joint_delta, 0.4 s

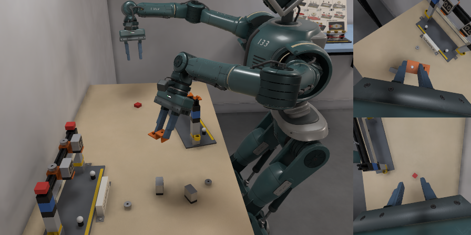R joints 103 37 -98 52 -66 95 -85, 586 -284 257, -5 26 -97, 98 21 0, 43. L joints 117 56 -113 118 -107 89 98, 473 307 232, 37 34 -86, 63 -77 -4, 28. Torso joints 352. Base. Camera 473 1076 734, -5 -86 -51, -100 6 -1

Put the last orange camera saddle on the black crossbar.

R499501500501500499500500 L523410561566552456378472 B500500500
